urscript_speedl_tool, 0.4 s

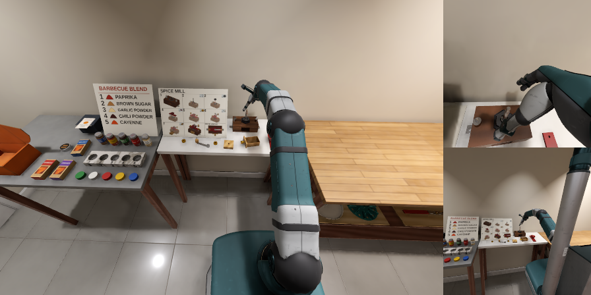R 165 560 836, -36 91 19, 51 2 86, 96, tips 15 -12 123, 21 103 125, 4 98 126. Base. Head 0 49. Camera 747, 0 75 66, 100 0 0

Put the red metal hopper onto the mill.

speedl(in_tool([-0.002, 0.000, 0.000, 0.09, -0.02, 0.09]), a=5)
rq_move(9)
set_thumb([0.000, 0.024, 0.003])
set_index([0.001, -0.011, 0.003])
set_middle([0.000, -0.010, -0.002])
set_base([0.000, 0.000, 0.000])
set_head([0.00, 0.00])
